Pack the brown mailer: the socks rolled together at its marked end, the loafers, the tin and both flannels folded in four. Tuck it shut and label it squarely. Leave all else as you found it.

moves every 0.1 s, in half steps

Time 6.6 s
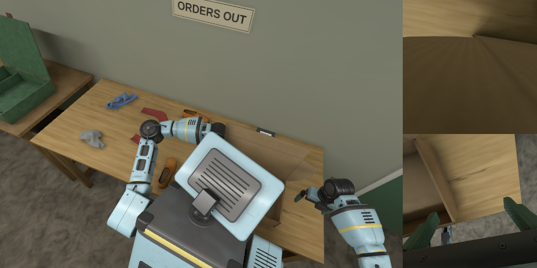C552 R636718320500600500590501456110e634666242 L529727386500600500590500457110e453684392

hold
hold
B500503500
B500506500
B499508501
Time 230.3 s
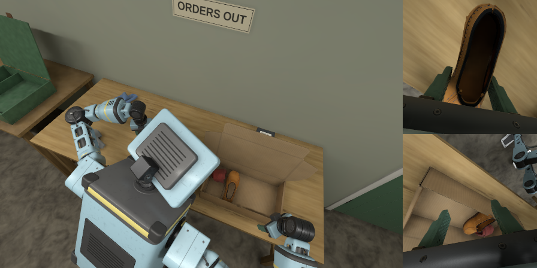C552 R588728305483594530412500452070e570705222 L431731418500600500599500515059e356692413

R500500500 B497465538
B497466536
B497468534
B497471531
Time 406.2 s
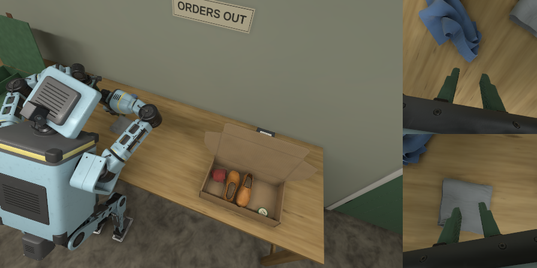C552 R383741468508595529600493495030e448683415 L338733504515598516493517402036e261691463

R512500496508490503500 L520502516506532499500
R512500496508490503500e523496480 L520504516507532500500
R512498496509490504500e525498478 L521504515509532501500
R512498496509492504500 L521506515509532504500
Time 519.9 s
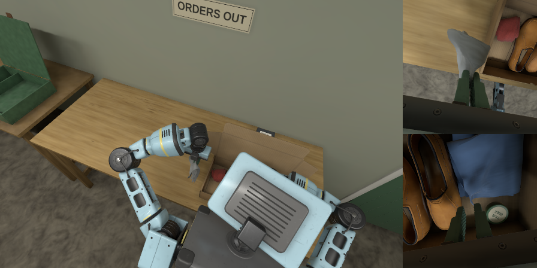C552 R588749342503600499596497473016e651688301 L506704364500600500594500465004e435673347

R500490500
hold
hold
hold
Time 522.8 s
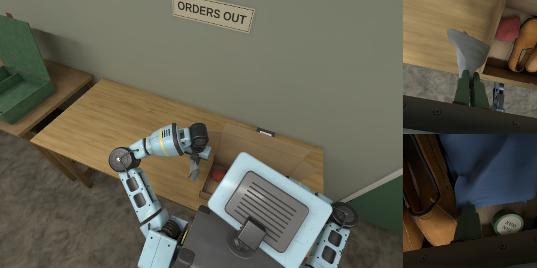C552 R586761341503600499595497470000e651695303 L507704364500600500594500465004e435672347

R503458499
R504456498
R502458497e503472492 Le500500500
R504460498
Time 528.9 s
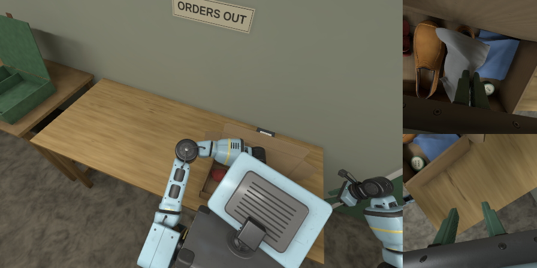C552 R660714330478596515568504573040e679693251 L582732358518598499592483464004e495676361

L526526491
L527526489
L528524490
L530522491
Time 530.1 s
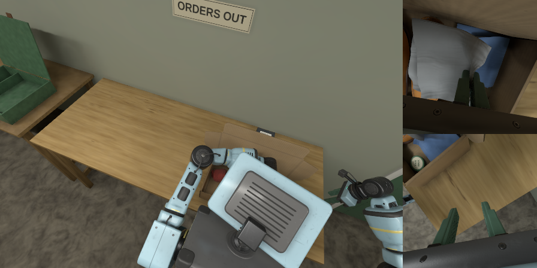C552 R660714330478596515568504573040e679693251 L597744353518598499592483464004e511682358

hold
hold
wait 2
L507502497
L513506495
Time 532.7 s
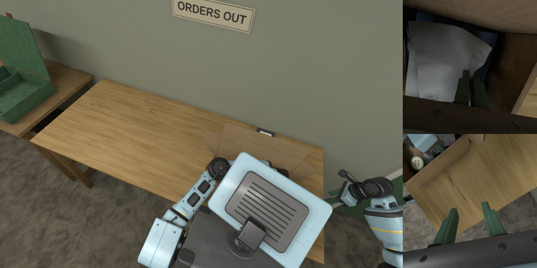C552 R660714330478596515568504573040e679693251 L612758348512599501593490464004e530692349

hold
hold
hold
L500500500500500500516
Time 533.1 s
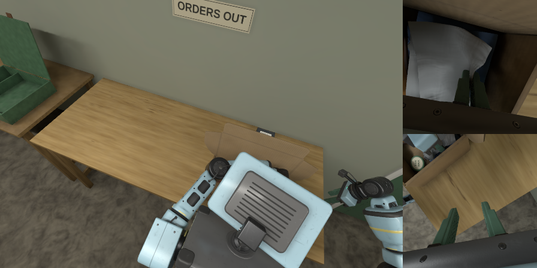C552 R660714330478596515568504573040e679693251 L612758348512599501593490464006e529692349

hold
hold
hold
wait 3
L507492497499500497500
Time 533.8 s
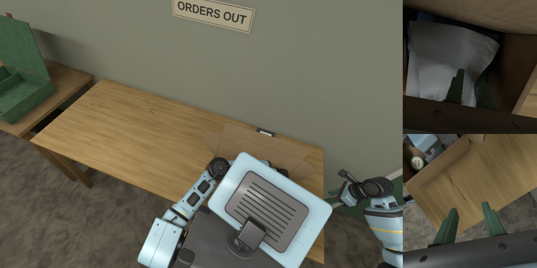C552 R660714330478596515568504573040e679693251 L612758348512599501593489464020e529692349

L511482495497500493500
L511472495497500491500
L509466497497500491500
L507462497
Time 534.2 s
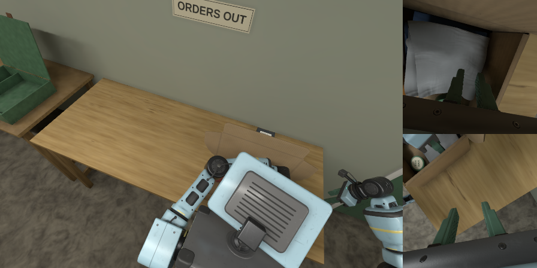C552 R660714330478596515568504573040e679693251 L614751347518598499592483464020e528690350

L502464497
L498462499
L494462501
L492466502
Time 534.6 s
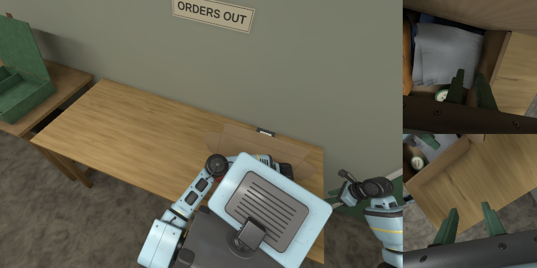C552 R660714330478596515568504573040e679693251 L614744347518598499592483464020e527687350

L492470502
L494476501e494480498
L496484499
hold
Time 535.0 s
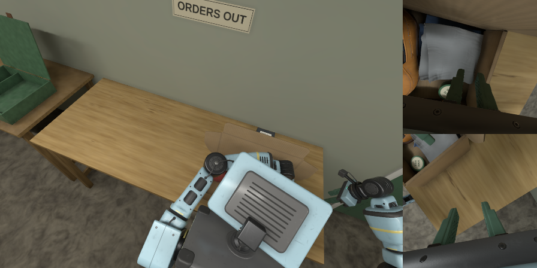C552 R660714330478596515568504573040e679693251 L612738347518598499592483464020e526683350

hold
L500500500
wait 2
Le502514504
Le502530508
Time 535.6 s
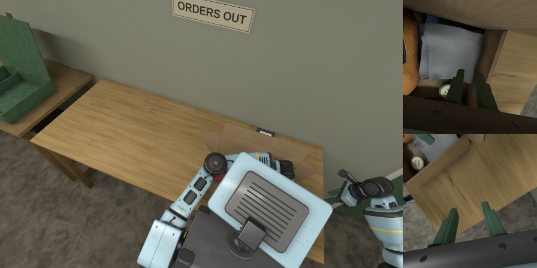C552 R660714330478596515568504573040e679693251 L612738347518598499592483464020e526684350

Le503540509
hold
Le501514503
hold
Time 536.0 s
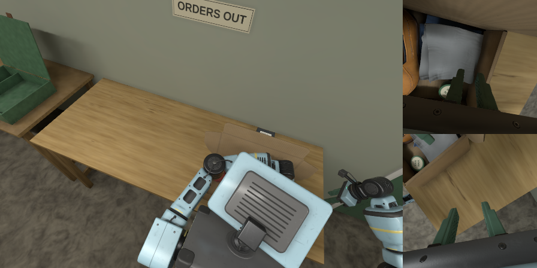C552 R660714330478596515568504573040e679693251 L612738347518598499592483464020e526690352

hold
hold
hold
B496500500
B483500500
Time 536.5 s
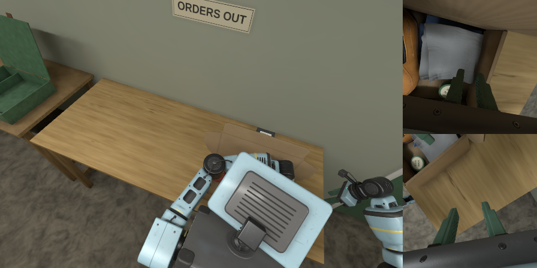C552 R660714329478596515568504573040e679693250 L612738346518598499592483464020e526690351

R499498497 B468499500
B457499499
B456499499
R500500500500500500500 B465499500
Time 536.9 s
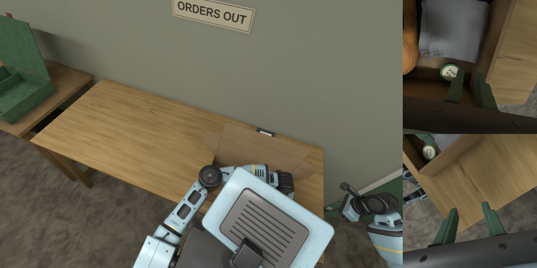C552 R654714313478596515568504573040e673693234 L607738330518598499592483464020e520690336

B481499500
hold
hold
R501502503
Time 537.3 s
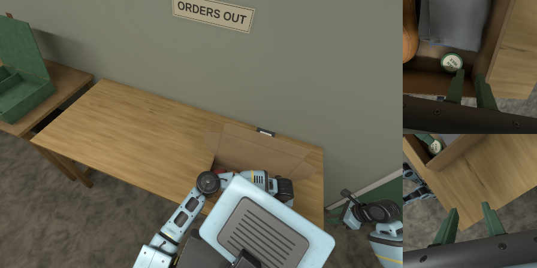C552 R653714309478596515568504573040e672693230 L605738326518598499592483464020e519690331

hold
hold
hold
hold
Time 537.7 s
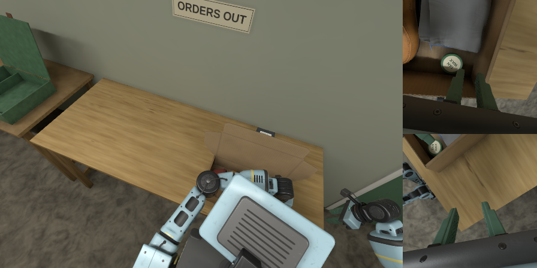C552 R653714309478596515568504573040e672693230 L605738326518598499592483464020e519690331

R501498506500498500496 L492486509500500500516
R500498510502496501500 L482468516
R500496517503494502500 L471454524
R503496521502492504500 L464446529
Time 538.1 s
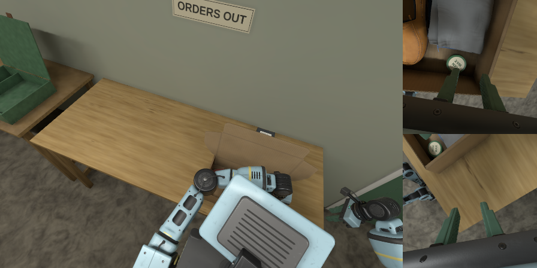C552 R653714311477596515566504575036e671693232 L602732329518598499592483464036e515687333

R503496521502492504500 L456446533500502500500
R503494521503492502500 L450454534501506498500
R501494523503492502500 L443464534502514497500e443482524
R501494523503494502500 L436472534505522496500e432488526
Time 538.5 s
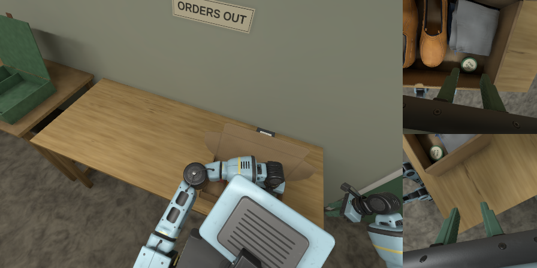C552 R654713316473595516561504579036e670692236 L591722336520598499589482459036e504683337

R503496521503492502500 L433480534506524495500e429498527
R503496521504492505500 L433486532506524495500e428502524
R503496521504492505500 L433488532505524496500e426506520
R503494521503492502500 L433486532505524496500e427504515
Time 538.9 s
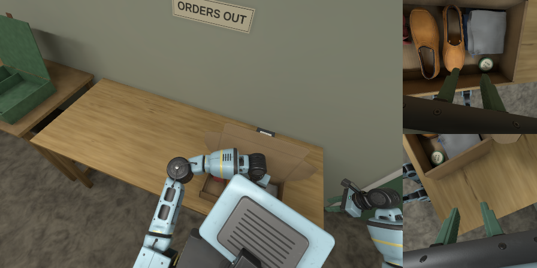C552 R654712320470594516556504582036e669692241 L577718342523597500581481444036e488683343

R503496521503494502500 L431488533505524496500
R501496523503494502500 L431488533506524495500
R504496522503492502500 L433488532506524495500
R503494521503492502500 L433486532505524496500
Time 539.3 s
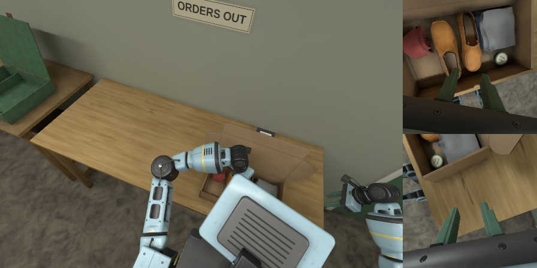C552 R655711325467593517551503586036e668691246 L560715350528596500566481428036e472685345

R503494521502492504500 L433486532503524495500
R503494521502492504500 L433486532503522495500
R503496521503492502500 L431486530506522495500e437508493
R503496521503492502500 L431486530506524495500e441506491
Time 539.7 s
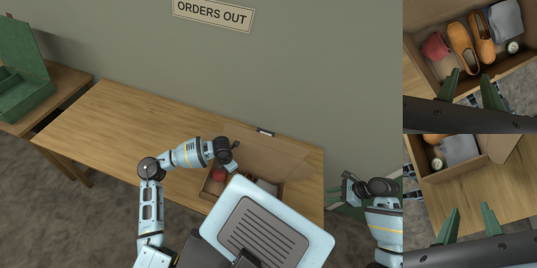C552 R655710330463592516545502589036e666690251 L545712357531595498551481416036e458688344

R501494520503492502500 L433486532506524495500e446508490
R500494522503492502500 L433488532505524496500e446510487
R500496522503492502500 L433488532505524496500e453508487
R500496522502494504500 L435486535506524495500e456510487
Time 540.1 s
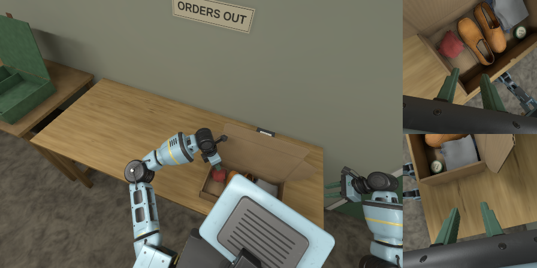C552 R656709335460590516539501592036e663689256 L530709364535594496534484407036e446690341

R500494522502494504500 L438490538506526495500e466508489
R499496523503492502500e483488525 L446492541506530495500
R499498523e484488520 L452494545507530493500
R497494522 L460496545508530491500
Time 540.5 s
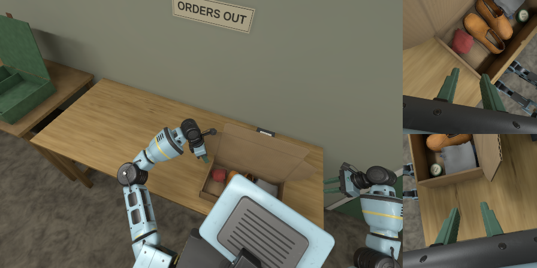C552 R655708339458589516535500594036e659687262 L519707372538592493515487402036e440692339

R498498521 L461500546507530493500
R500498522 L463498547509532494500
R499498523 L464498546509532494500
R497496522 L466498547507530493500
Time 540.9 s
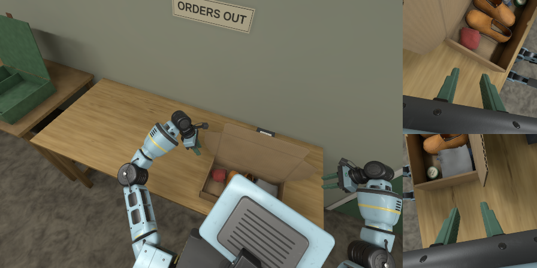C552 R655707345458589516535500594036e655686268 L509706383541590489488493401036e440693340

R495496521 L469498549507530493500
R494498523 L476500549509530494500
R494500523 L497500554508522496500
R495498521502500501500 L518500558504514498500
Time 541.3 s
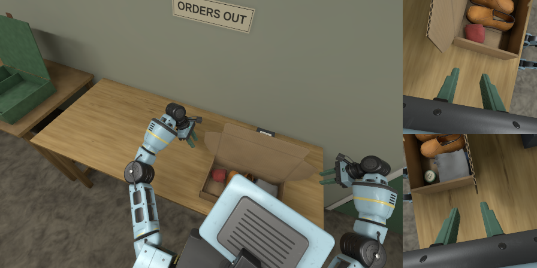C552 R653706349458589516535500594036e649684274 L504706395543589484467499405036e448691342

R496498519 L533500554
R496498517 L541502547
R495498514 L534502535
R498498511 L525500524
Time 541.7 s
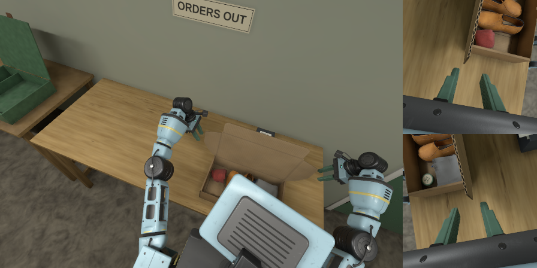C552 R653706353457589516535500594036e643682279 L511706404543589483464499407036e469685345

L514498512
L507500505
hold
hold
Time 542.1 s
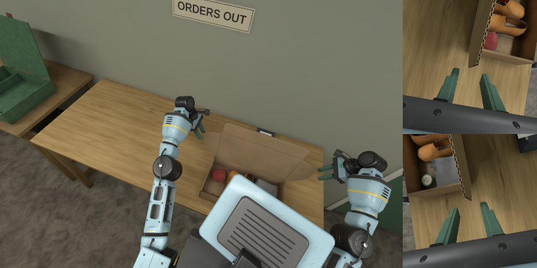C552 R653706354457589516535500594036e641681280 L513706407543589484465500406036e477682344

R484502506498500496482 L516498494501500503482
R470502511497500493500 L531498487503500507500
R467500514497500493500 L536498486503500507500
R467498514497500493500 L535496488503500507500
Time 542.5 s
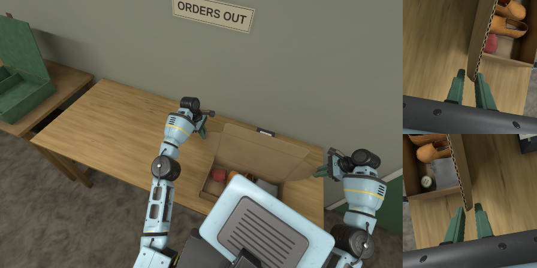C552 R648706356461591515535500594018e642682280 L518706405539591485465500406018e475684344

R464500514497500493500 L538496487503500507500
R468500512497500493500 L533496486503500507500
R481500506 L520498492
L507500497
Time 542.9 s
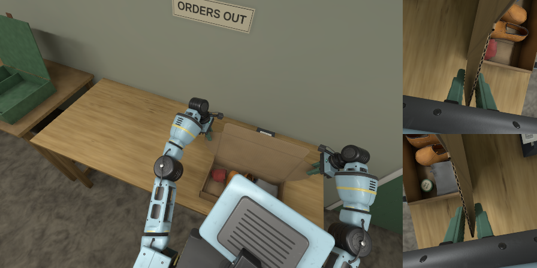C552 R641706358465593513535500594018e640682281 L525705402535593487465500406018e478683344

R500500500
hold
R500500500500500500496 L500500500500500500496
hold
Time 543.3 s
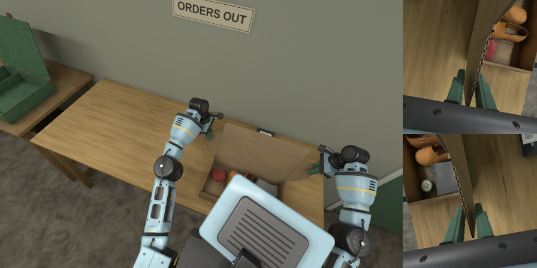C552 R641706358465593513535500594017e640682281 L525705402535593487465500406014e477683344

R500500500500500500496 L500500500500500500496
R500500500500500500496
L500500500500500500497
R500500500500500500497
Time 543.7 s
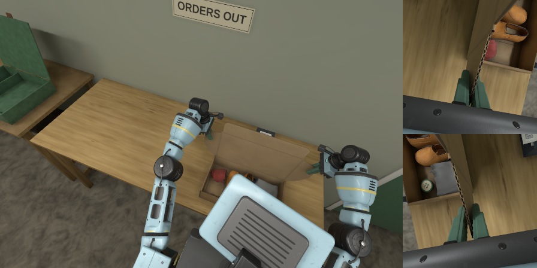C552 R641706358465593513535500594010e640682281 L525705402535593487465500406005e477683344

L500500500500500500497
R500500500500500500497
hold
hold
hold
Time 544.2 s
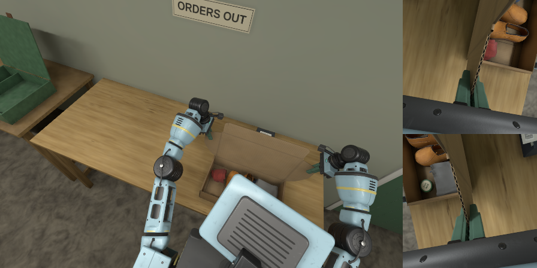C552 R641706358465593513535500594002e640682281 L525705402535593487465500406003e477684344

L500500500500500500506
R500500500500500500506
hold
hold
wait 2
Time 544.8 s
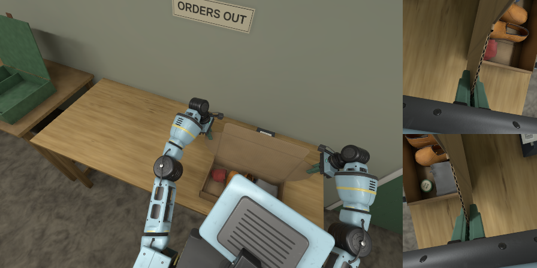C552 R641706358465593513535500594002e640682281 L525705402535593487465500407003e477684344

R499500497500506500500 L499500497500494500500
R497500493500514500500 L497500493500486500500e463506504
R497500491500522500500e538504465 L497500491500478500500
R495500489500526500500 L496500488500472500500
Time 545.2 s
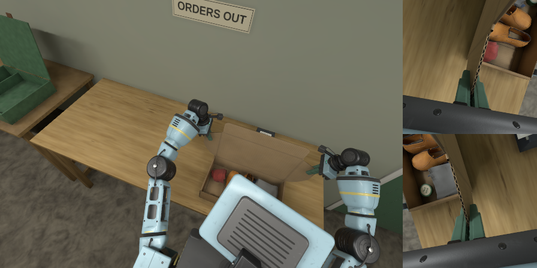C552 R640706357467593517547500588002e646683277 L525705401536593492477501403003e470685345

R493500488500528500500 L496500488500472500500
R493500488500530500500 L497500486498472499500
R492500490500530500500 L499500487498470499500
R492500490500530500500 L499500487500470500500
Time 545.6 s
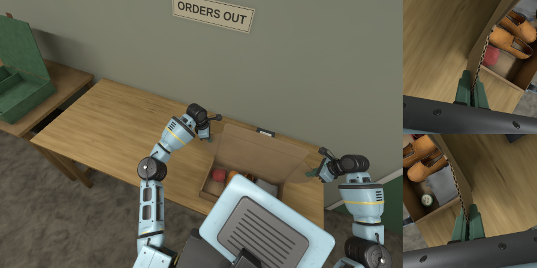C552 R639706354472593525565499576003e653684270 L525705398538593500499501400003e460688344

R492500490500530500500 L499500487500472500500
R491500492500530500500 L501498488500472500500
R491500492500530500500 L501498488500470500500
R491502492500530500500 L502498487500470500500
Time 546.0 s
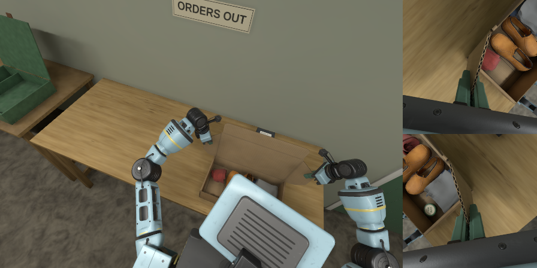C552 R637706352478593531580499560003e657685265 L525705395537592509520501402003e454689344

R490502493500530500500 L503498488500470500500
R492502494500530500500e507494486 L503498488500470500500
R492502494500530500500e507492483 L503498488500472500500e485490494
R491502496500530500500e505490486 L505498489500472500500
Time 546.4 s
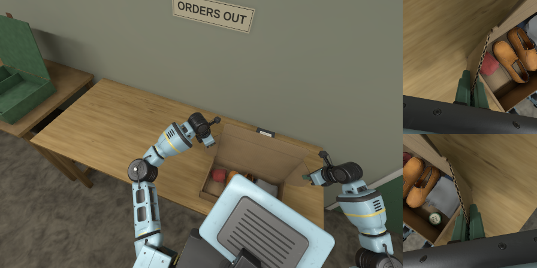C552 R634706351485592535591499541003e659684261 L525705392535592517541501409003e451689343

R491502496500530500500e503494492 L505500489500470500500
R491502496501530498500e502494494 L505500489501470498500
R489502498501532498500 L507500490501472498500
R489502498500532500500 L507498490500472500500
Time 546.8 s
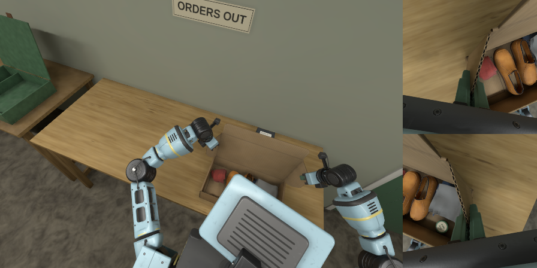C552 R631706350493592538598499520003e659682260 L527705390531592524560501420003e449688342

R491502499500530500500 L510498490500470500500
R491502499500530500500 L510500490501470498500
R491502499501530498500 L508500491501472498500
R490502500501530498500 L508498491501472498500
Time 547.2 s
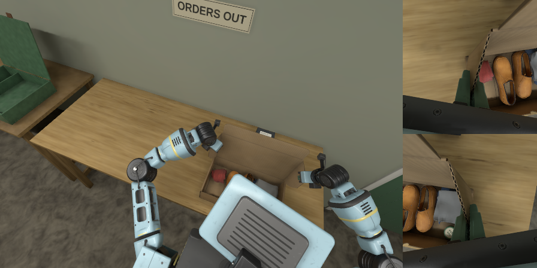C552 R629706349501592540600499499003e658681260 L528705388525592531576501435003e450686342

R490502500500532500500 L510498492500470500500
R492502502500532500500 L510498492500470500500
R492502502500530500500e489486509 L510500492501472498500
R491502503501530498500 L509500494501472498500
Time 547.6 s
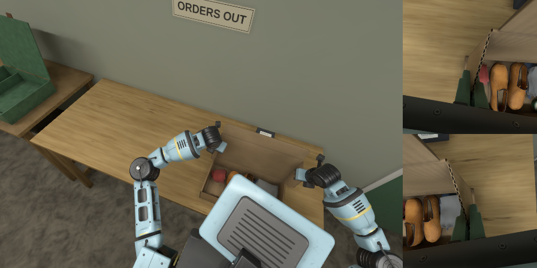C552 R626706350509592539597500477003e656679262 L531706386519592535589500453003e453685342

R491502503501532498500 L511500495501470498500
R492502504502532501500 L511498495501470498500
R494502505502528501500 L511498495500472500500e517488500
R495502504501526498500 L509498497500476500500e516486498
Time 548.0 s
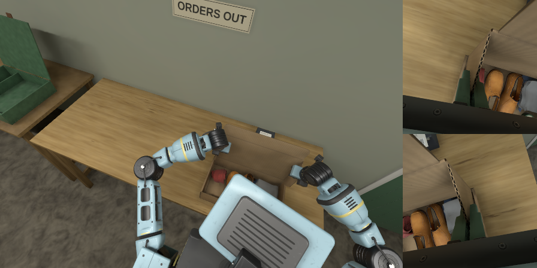C552 R623706350516592537590501457003e653677266 L533705385511592539596500473003e458683343

R496502502501520498500 L508500498501482498500
R499502502501516498500 L506500499500486500500
L503498499500492500500
hold
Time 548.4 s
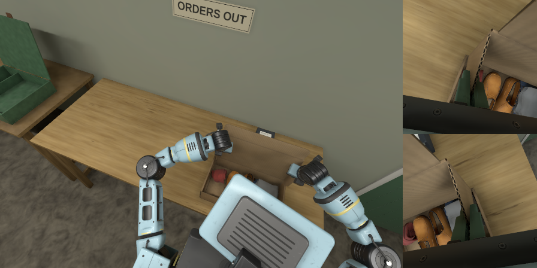C552 R622706351519591536587501450003e651676267 L534706385509591540598499481003e460682343

R504502501
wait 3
R502504497504502498500 L496502495504498498500
R500508490508502496500 L495504489509498497500
R498510484512502493500 L494506484512498496500
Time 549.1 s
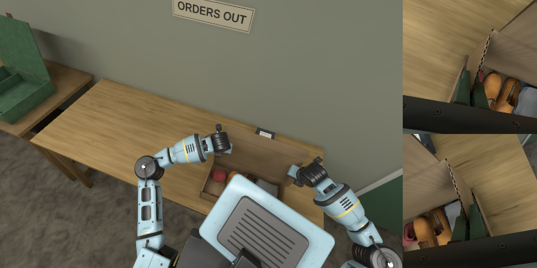C552 R622707350521590539587502450003e653676266 L534706383510590543598499480003e458682343

R496512481514502493500 L494508481515498496500
R497514479516502494500e518500474 L492510480516500494500
R497514479516502494500e518502474 L491510482516500494500
R498514482514500493500 L491512482516500494500
